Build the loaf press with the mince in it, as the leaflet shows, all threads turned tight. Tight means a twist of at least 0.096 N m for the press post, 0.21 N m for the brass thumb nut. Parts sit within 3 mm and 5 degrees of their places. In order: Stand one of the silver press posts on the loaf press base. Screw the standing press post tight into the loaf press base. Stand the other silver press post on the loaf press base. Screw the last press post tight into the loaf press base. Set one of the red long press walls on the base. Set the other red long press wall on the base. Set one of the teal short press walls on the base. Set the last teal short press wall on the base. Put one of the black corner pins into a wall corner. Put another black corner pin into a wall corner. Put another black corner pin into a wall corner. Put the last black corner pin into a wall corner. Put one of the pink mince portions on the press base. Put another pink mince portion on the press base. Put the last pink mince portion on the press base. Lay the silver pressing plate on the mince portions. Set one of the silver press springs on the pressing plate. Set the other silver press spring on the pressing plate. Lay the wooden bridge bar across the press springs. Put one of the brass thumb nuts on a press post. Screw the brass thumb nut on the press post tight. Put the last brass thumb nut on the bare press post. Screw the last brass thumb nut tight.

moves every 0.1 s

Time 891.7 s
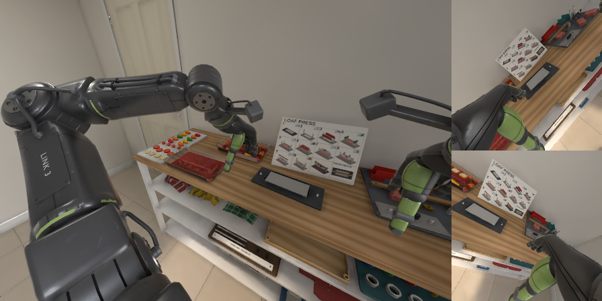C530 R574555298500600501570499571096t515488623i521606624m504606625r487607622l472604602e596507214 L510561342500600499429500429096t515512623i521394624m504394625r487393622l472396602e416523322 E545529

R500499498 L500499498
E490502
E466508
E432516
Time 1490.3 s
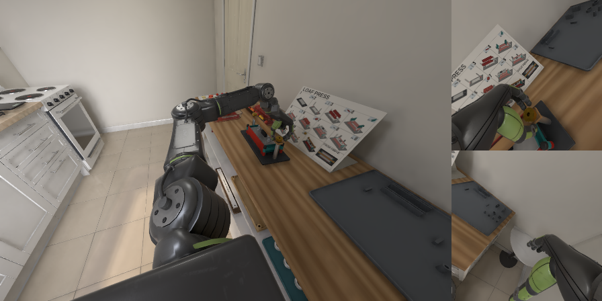C538 R585536184501600500594499533096t515488623i521606624m504606625r488607622l472604602e559533115 L559593395500600500401500485036t515479625i524427625m506428625r490460562l478461556e469555361 E571537

L500498498500456499500r500500502
L500499499500455499500r500500502
L500499499500455500500r500500502l501500502
L500498499500452500500r500500502
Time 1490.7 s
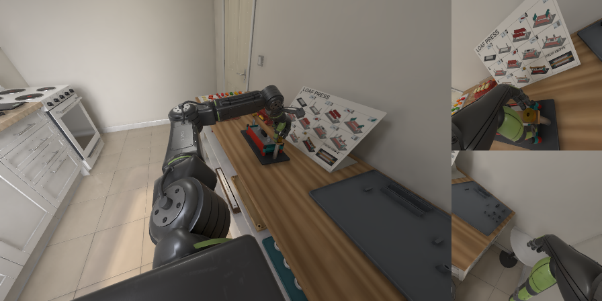C538 R585536184501600500594499533096t515488623i521606624m504606625r488607622l472604602e559533115 L559593394500600499426500433036t515479625i524427625m506428625r491460564l478461558e467557361 E571537

L501498499501449500500e524483503
L501498499501446500500l500500501
L500498500501444500500
L499500499500443500500e550478499
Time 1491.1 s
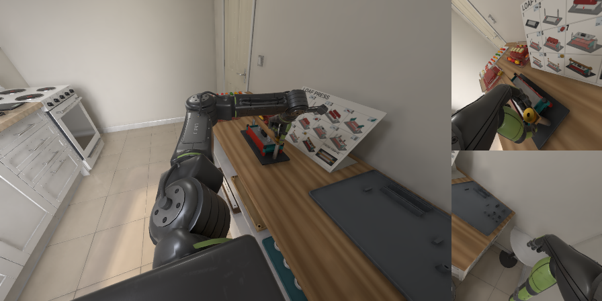C538 R585536184501600500594499533096t515488623i521606624m504606625r488607622l472604602e559533115 L559593394501600500505500400036t515479625i524427625m506428625r491460566l479461559e480549362 E571537

L500499499500443500500
L500499499500443500500e554485492
L499499499500443501500
L499498499501448501500t500494500i499504501m500504501
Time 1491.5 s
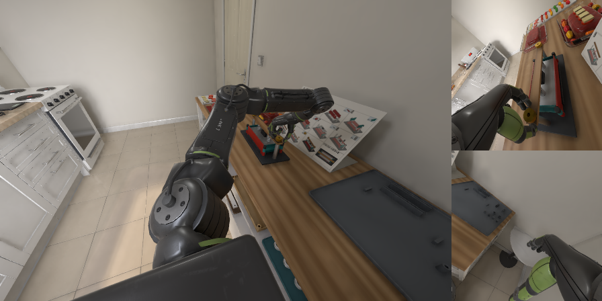C538 R585536184501600500594499533096t515488623i521606624m504606625r488607622l472604602e558533115 L558593394500600500578500437036t515479625i524427625m506428625r491460566l479461559e502543359 E571537

L499499498501458500500e538495488
L499499499500473500500t500494500i500505500m500505500e525491489
L499497499500489500500t500495500i500507500m500506500
L498498499500505500500t500495500i500506500m500506500
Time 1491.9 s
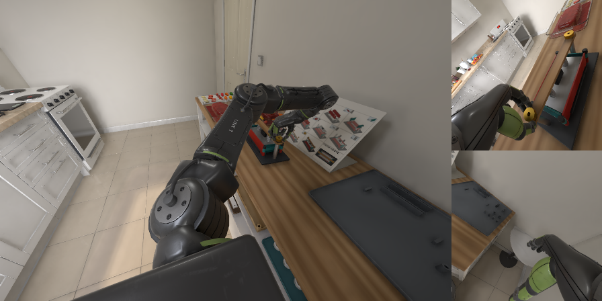C538 R585536184500600500594499533096t515488623i521606624m504606625r488607622l472604602e558533115 L558593394499600500594501465025t515473625i524433626m506434626r491460566l479461559e513541355 E571537

L499499500500520500500t500499499i500502499m500501499
L499499500500533500500t500492498i499504498m500503498
L500499500499543500500t501485495i499506497m500505497r500500497l500500498e463496509
L500499500499548500500t501481494i499508498m500508497l501500497
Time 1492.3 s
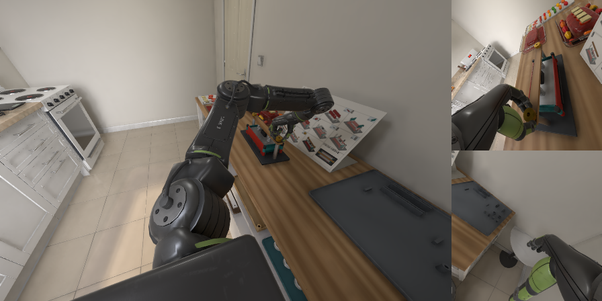C538 R585536184500600500594499533096t515488623i521606624m504606625r488607622l472604602e558533115 L558593394500600500570500429023t516472624i524434625m506435625r491460565l479461559e502540358 E571537

L499499500500550500500i499508498
L500499500500551500500r500500497l501499497
L500499500499551500500t500483495
L500499500499550500500r500500497l500500498
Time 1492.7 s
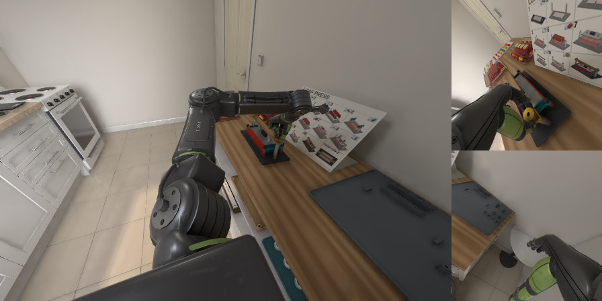C538 R585536184501600500594499533096t515488623i521606624m504606625r488607622l472604602e559533115 L559593394500600500493500400022t515471624i524434625m506435625r491460561l479460555e483546362 E571537

L500500500500551500500r499500497l500500498
L501500500500550500500
L501500500499549500500t501483495r500499498l500499498
L501500500500548500500
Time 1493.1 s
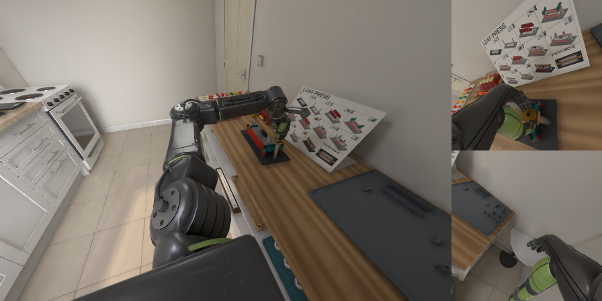C538 R585536184501600500594499533096t515488623i521606624m504606625r488607622l472604602e559533115 L559593395500600499428500431022t515472624i524435625m506435625r490460558l479460553e469555361 E571537

L501500500500547500500
L501501500500546501500r499499499l500499499
L501501500500545501500
L501501500500545501500
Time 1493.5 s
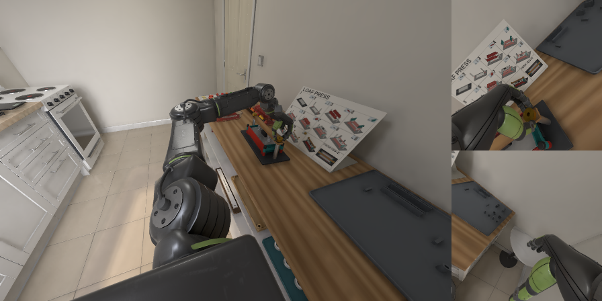C538 R585536184501600500594499533096t515488623i521606624m504606625r488607622l472604602e559533115 L559592395500600500400500491022t516472624i524435625m506435625r490459557l478459552e468556361 E571537

L501501500500546501500r500499499
L501501499500548501500
L501501499499544501500
L501501498499536501500
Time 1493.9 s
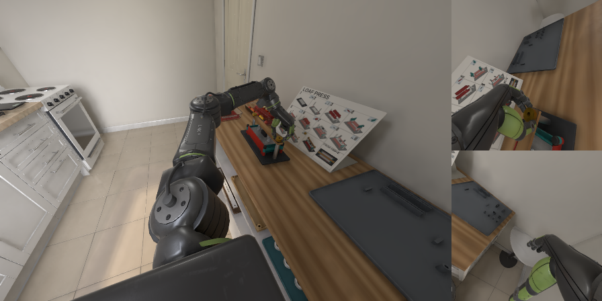C538 R585536184501600500594499533096t515488623i521606624m504606625r488607622l472604602e559533115 L559592395501600499415501553022t516472624i524435625m506436625r490458556l478458551e483551362 E571537

L501501498500521501500
L500501498500508501500
hold
hold
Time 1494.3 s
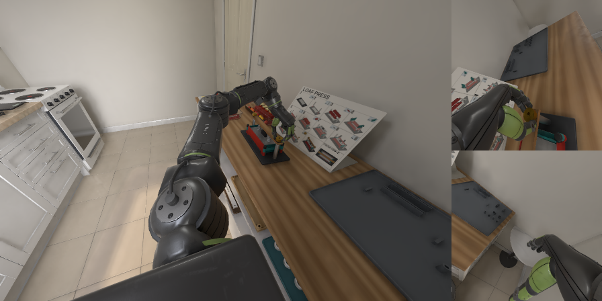C538 R585536184501600500594499533096t515488623i521606624m504606625r488607622l472604602e559533115 L559592395502600499422502563022t516472624i524435625m506436625r490458556l478458551e489550362 E571537

L500501498501499502500t499486496i499506498m500505498r500499500
L500501498501498502500t499495499i500502500m500502500
L500501498500496501500t500501500i500499500m500499500r500501500
L500501499500494501500t500503500i500497500m500497500r500501500
